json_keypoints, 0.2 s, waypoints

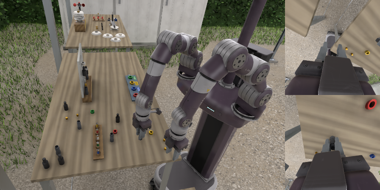R 459 -84 68, 0 0 -100, 0 -100 0, 18. L 423 111 105, 0 1 -100, 0 -100 -1, 34. Base. Camera 888 442 815, -50 -63 -59, -81 58 8
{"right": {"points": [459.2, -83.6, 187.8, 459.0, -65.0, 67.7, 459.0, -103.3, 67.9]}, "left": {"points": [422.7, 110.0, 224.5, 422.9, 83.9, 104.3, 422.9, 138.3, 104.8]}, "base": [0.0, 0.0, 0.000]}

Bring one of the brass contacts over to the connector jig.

{"right": {"points": [460.2, -86.5, 234.0, 458.7, -76.8, 114.0, 458.7, -97.1, 114.0]}, "left": {"points": [396.4, 68.2, 213.7, 396.3, 41.1, 93.7, 396.2, 95.6, 93.8]}, "base": [-0.2, -0.2, 0.000]}
